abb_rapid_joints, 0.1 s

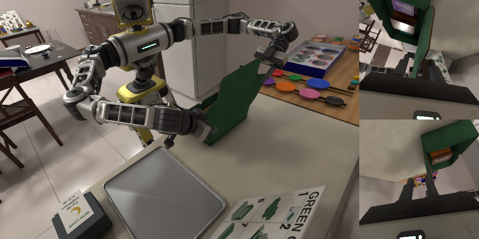R joints 85 35 -84 65 -48 70 -65, 556 -91 182, -4 77 -64, -100 2 9, 31. L joints 91 48 -88 65 -41 83 -73, 531 208 224, -6 -77 -64, 100 -1 -9, 50. Torso joints 361. Base. Camera 864 -435 604, -62 45 -64, 65 75 -10
T_ROB_R: MoveAbsJ [84.7,35.0,-84.0,65.0,-48.4,70.4,-64.8], vmax, fine, tool0;
T_ROB_R: g_MoveTo 30.5;
T_ROB_L: MoveAbsJ [91.4,48.2,-87.7,65.0,-41.4,83.0,-73.0], vmax, fine, tool0;
T_ROB_L: g_MoveTo 50.1;
Set_torso [361.3];
Set_base [0.0,0.0,0.0];

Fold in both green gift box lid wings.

T_ROB_R: MoveAbsJ [84.7,35.0,-83.9,65.1,-48.4,70.3,-64.8], vmax, fine, tool0;
T_ROB_L: MoveAbsJ [90.5,48.1,-87.8,66.8,-41.7,80.9,-72.5], vmax, fine, tool0;
Set_base [0.0,-0.1,0.0];
